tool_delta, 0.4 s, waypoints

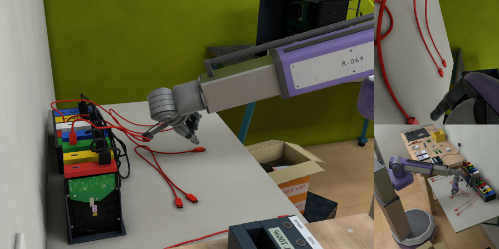R 31 561 1084, 58 80 17, -20 -7 98, 0, tips 16 37 121, 16 61 122, 6 36 86, -9 31 78, -18 32 70. Base. Camera 604, 1 43 90, 100 -2 0

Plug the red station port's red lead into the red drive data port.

R505500509500490491505t499493502i499505501m500500501r500501500l500500500 B500500500
